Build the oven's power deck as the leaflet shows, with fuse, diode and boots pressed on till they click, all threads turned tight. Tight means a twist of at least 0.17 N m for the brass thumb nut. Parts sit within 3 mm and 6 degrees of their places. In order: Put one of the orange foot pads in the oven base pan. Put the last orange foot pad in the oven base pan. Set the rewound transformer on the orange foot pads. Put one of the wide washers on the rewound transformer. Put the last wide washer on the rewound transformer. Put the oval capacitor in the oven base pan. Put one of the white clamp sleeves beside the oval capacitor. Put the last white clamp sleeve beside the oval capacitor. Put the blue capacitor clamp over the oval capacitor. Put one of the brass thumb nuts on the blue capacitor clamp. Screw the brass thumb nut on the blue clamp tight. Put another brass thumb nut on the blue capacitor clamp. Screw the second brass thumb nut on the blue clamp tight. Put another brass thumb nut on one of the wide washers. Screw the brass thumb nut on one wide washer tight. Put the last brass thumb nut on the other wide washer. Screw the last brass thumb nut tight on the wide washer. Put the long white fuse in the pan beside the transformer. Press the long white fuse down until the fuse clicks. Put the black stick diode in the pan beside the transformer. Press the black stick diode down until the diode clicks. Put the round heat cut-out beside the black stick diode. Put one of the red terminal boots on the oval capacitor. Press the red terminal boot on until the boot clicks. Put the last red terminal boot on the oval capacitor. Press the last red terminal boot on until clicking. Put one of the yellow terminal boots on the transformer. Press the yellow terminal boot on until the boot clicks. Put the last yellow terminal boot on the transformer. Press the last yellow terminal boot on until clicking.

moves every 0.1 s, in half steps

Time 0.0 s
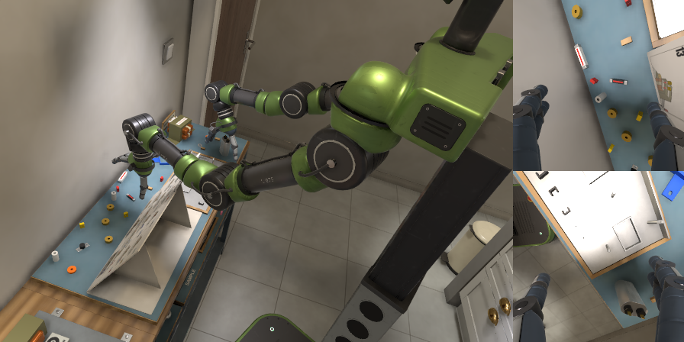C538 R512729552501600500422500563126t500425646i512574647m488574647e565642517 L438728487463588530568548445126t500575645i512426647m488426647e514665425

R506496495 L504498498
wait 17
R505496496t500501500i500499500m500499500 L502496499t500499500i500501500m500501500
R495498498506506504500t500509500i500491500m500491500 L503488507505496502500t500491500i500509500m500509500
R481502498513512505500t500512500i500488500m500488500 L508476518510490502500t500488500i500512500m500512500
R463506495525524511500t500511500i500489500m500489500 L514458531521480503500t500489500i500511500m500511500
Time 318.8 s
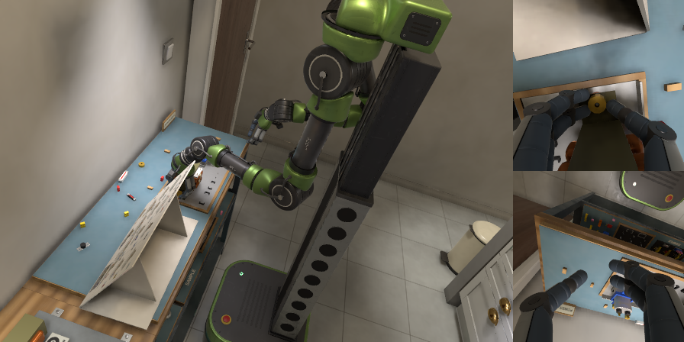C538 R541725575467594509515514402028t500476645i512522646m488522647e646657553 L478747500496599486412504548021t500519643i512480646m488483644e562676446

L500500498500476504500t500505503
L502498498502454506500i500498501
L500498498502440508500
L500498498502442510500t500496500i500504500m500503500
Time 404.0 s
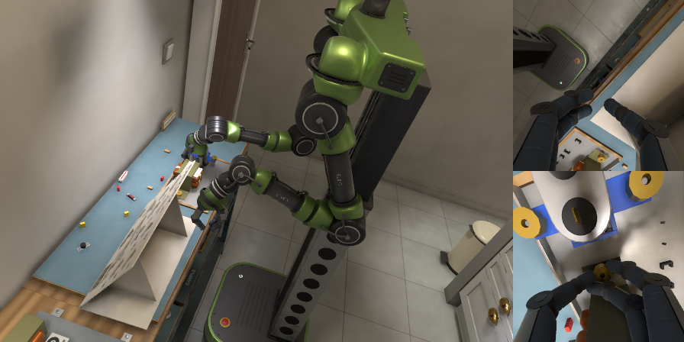C538 R487748537500600500590500456000t500488642i512518646m488491637e587700549 L508726445500600501407500464014t500516645i512485646m488485647e607687432

Rt500499500i500501500m500502500
Rt500498500i500502500m500503500
R502500500t500497500i500502500m500504501
Rt500496500i500503500m500505501
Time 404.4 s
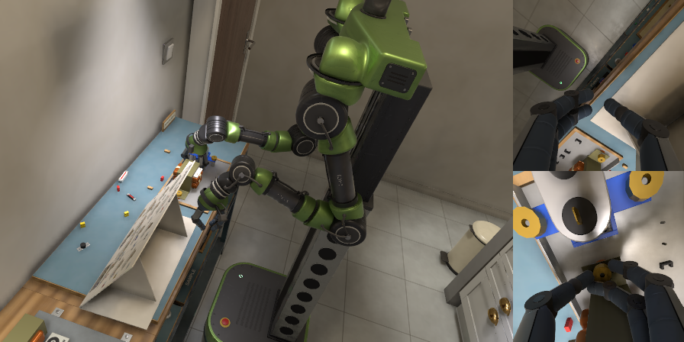C538 R487748537500600500590500456004t500486642i512521647m488492637e586700549 L508726444500600501407500464014t500516645i512485646m488485647e607687432

Rt500485502i500512500m500528507
Rt500480503i500520499m500538509
Rt500484503i500516500m500543510
Rt500491502i500505500m500547508
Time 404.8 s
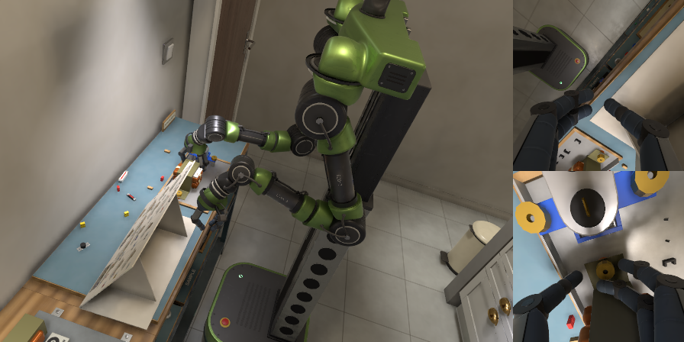C538 R485747537499600500590501456037t500468645i512537646m488508639e586700548 L508726444500600501407500464014t500516645i512485646m488485647e607687432

Rt500496501m500547506
Ri500497500m500523501
R502496500t500504500i500495500m500497501
R496488500t500504500i500495500m500488501
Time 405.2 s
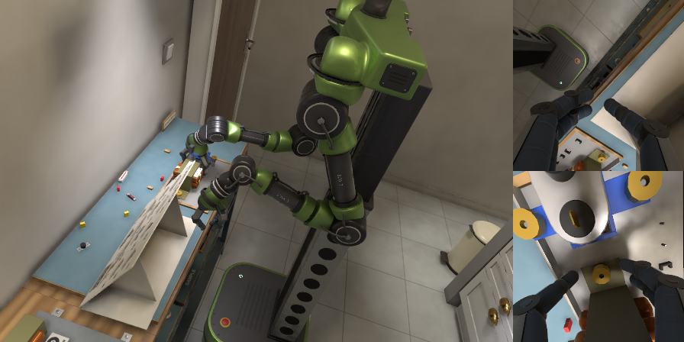C538 R487748537500600500590500456059t500465646i512535647m488548646e587700549 L508725445500600501407500464014t500516645i512485646m488485647e607687432

R496480498500500502500i500495500m500488500
R500472500m500488500
R506468500t500507498i500495499m500496499
R510468502t500501500i500499500m500499500
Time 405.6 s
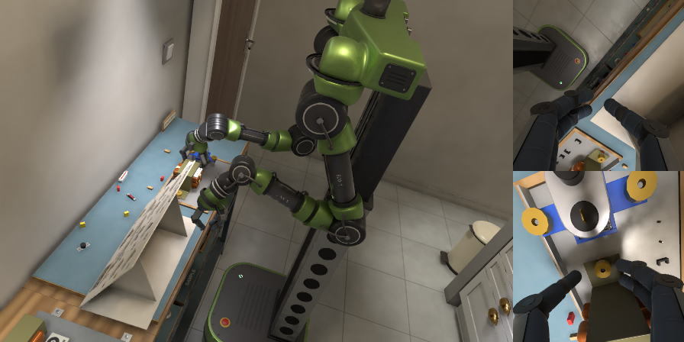C538 R486744537499600500590501456045t500470645i512530646m488533647e586700549 L508726444500600501407500464014t500516645i512485646m488485647e607687432

R510472502t500499500m500497500
R508480502
hold
Rm500498500
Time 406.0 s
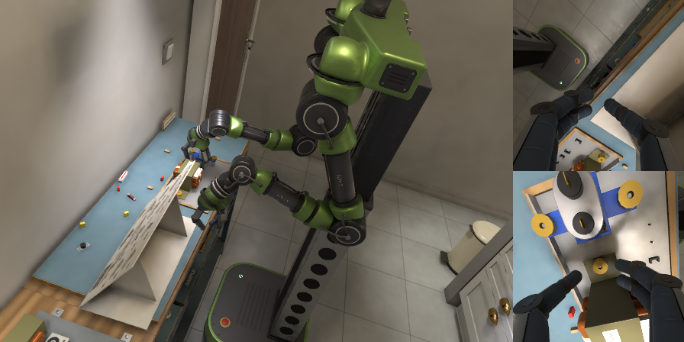C538 R488741538499600500590501456044t500469645i512530647m488531647e587700549 L508725444500600501407500464014t500516645i512485646m488485647e607687432

hold
hold
R502484500t500494500i500506500m500506500
R500464500t500488500i500512500m500512500
R500432498
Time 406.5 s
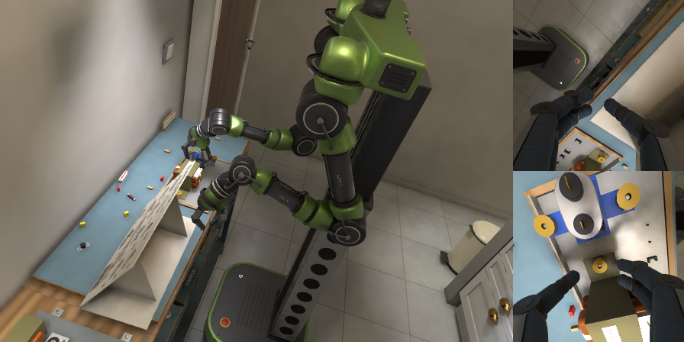C538 R488739538499600500590501456053t500464645i512534647m488535647e587700549 L508726444500600501407500464014t500516645i512485646m488485647e607687432

R494406496500500504500
R474388484500502510500
R446384468498508516500
R414414454498526526500
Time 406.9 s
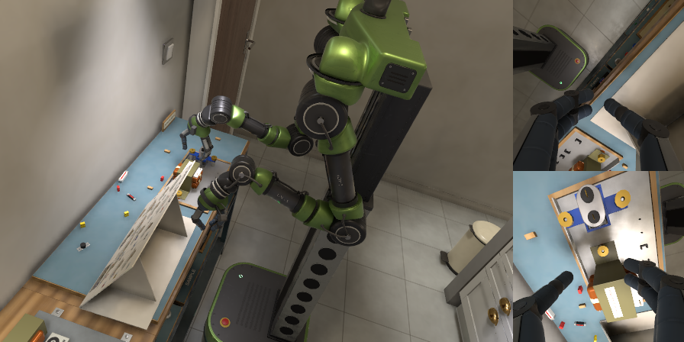C538 R484724536495600500589505455067t500457645i512541647m488542647e581699547 L508725444500600501407500464014t500516645i512485646m488485647e607687432

R390452443496546536500
R376492439492564544500
R372512441488574550500
R372524445482578552500
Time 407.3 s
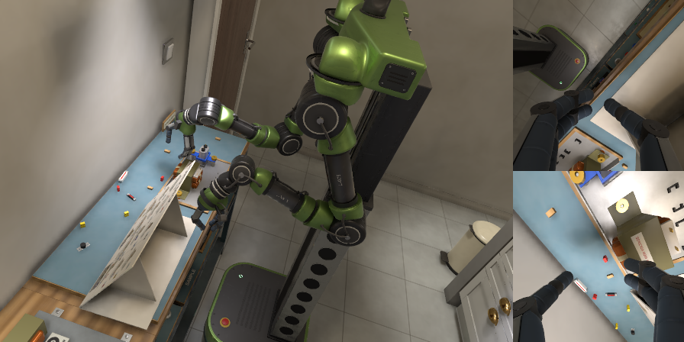C538 R466719527475597501571519432067t500457645i512541647m488542647e569697542 L508726444500600501407500464014t500516645i512485646m488485647e607687432

R374530449478580552500
R378534455472580552500
R380538459468580552500
R386542465464578552500
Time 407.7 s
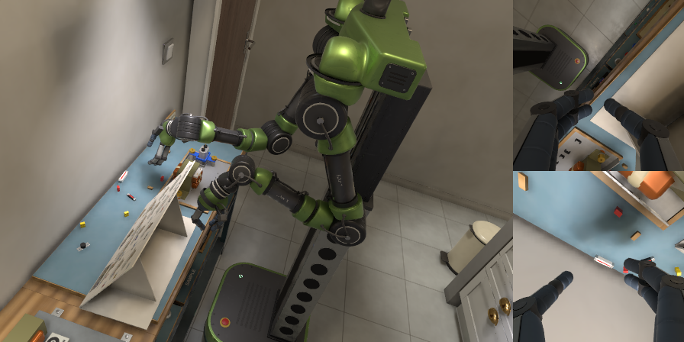C538 R446725520452587505530522407067t500457645i512541647m488542647e557693535 L508726444500600501407500464014t500516645i512485646m488485647e607687432

R394546469460576552500
R406554477456572550500
R420562486456564546500
R442572492462550536500
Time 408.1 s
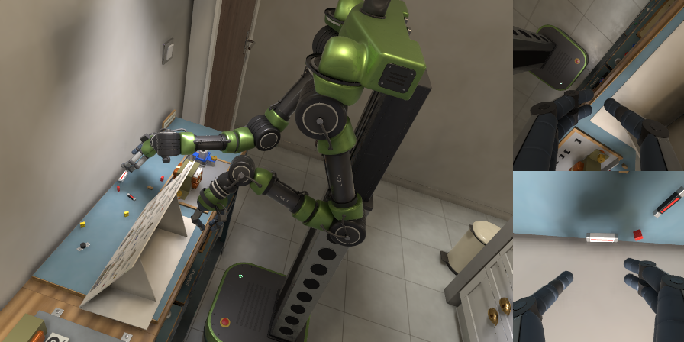C538 R430733515433574510489503401067t500457645i512541647m488542647e544686528 L508726444500600501407500464014t500516645i512485646m488485647e607687432

R464578498472536526500
R482570500
R494554502
R500532502
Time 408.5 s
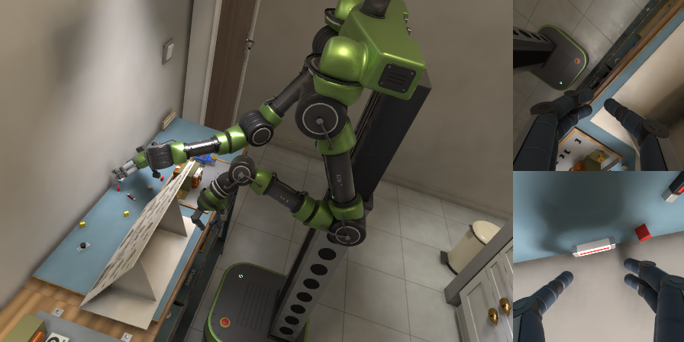C538 R425743515427567512474489404067t500457645i512541647m488542647e537681526 L508726444500600501407500464014t500516645i512485646m488485647e607687432

hold
R502504502
hold
hold
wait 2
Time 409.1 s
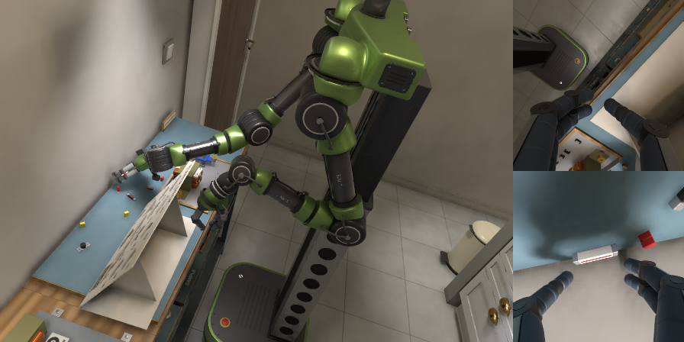C538 R425746515427567512474489404067t500457645i512541647m488542647e536680525 L508726444500600501407500464014t500516645i512485646m488485647e607687432

hold
R502498502
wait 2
R500508502
R500518502500502502500
R500524502
R502524500
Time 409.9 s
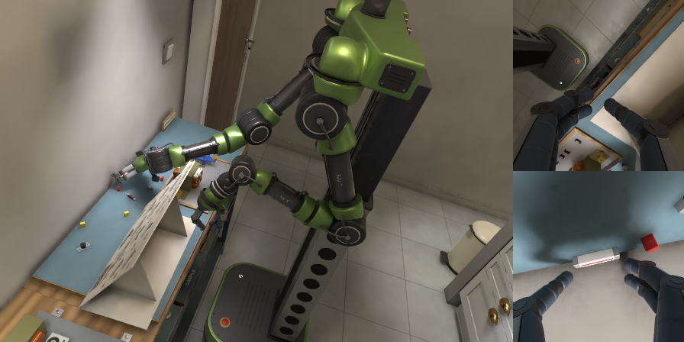C538 R424748515427567513474489404067t500457645i512541647m488542647e535679525 L508726444500600501407500464014t500516645i512485646m488485647e607687432

R502520500
R502514500
hold
hold
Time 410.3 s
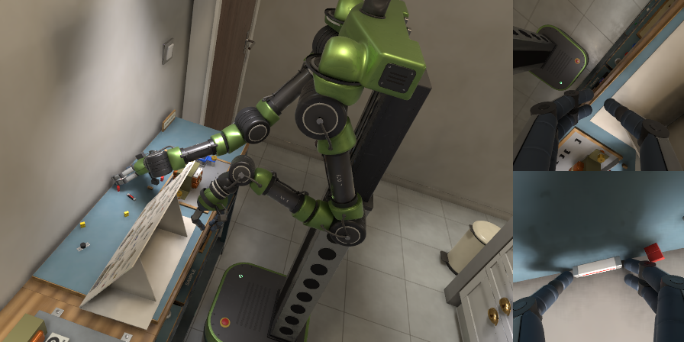C538 R424750515426566513473489404067t500457645i512541647m488542647e533678524 L508726444500600501407500464014t500516645i512485646m488485647e607687432

hold
Rt500504500i500496500m500496500
Rt500505500i500495500m500495500
Ri500495500m500495500
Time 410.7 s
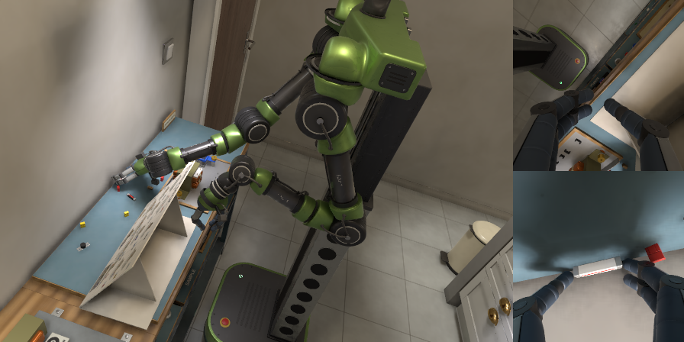C538 R424751515426567513473489404063t500459645i512539647m488540647e533677524 L508726444500600501407500464014t500516645i512485646m488485647e607687432

R502500502498500500500t500505500i500495500m500495500
Rt500505500i500495500m500495500
R502500500t500501500i500499500m500495500
Rm500495500
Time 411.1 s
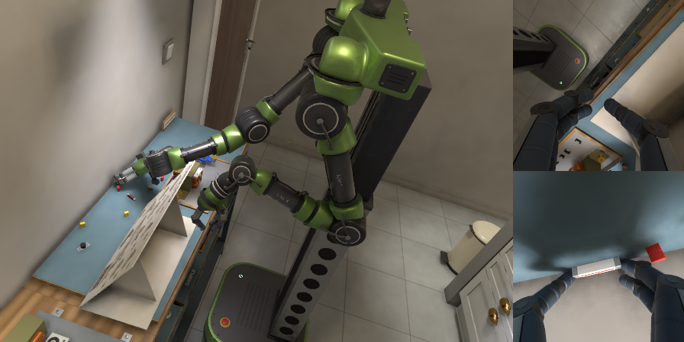C538 R424751515427567513473489404058t500460645i512536647m488535647e533678524 L508726444500600501407500464014t500516645i512485646m488485647e607687432

Rm500495500
Rm500495500
Rm500495500
Rt500501500m500495500
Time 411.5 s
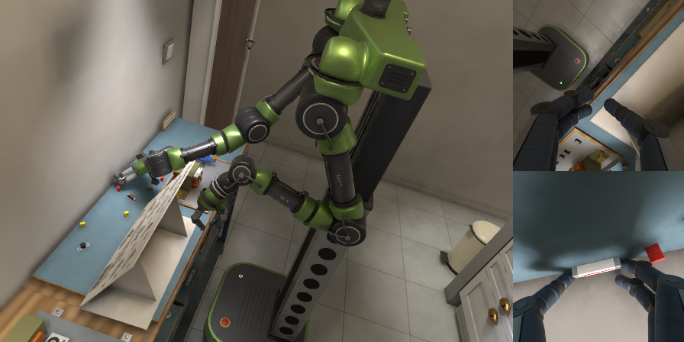C538 R424751515427567513473489404056t500460645i512537647m488529647e533678524 L508726444500600501407500464014t500516645i512485646m488485647e607687432

Rm500495500
Rm500495500
Rm500495500
Rm500495500
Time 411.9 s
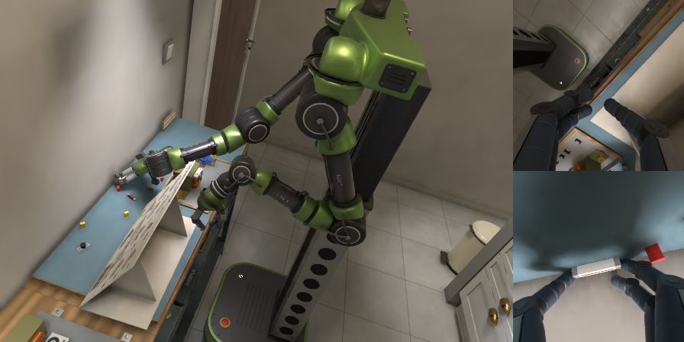C538 R424751515426567513473489404053t500460645i512537647m488523647e533678524 L508726444500600501407500464014t500516645i512485646m488485647e607687432

Rm500495500
Rm500495500
Rm500495500
Rm500495500
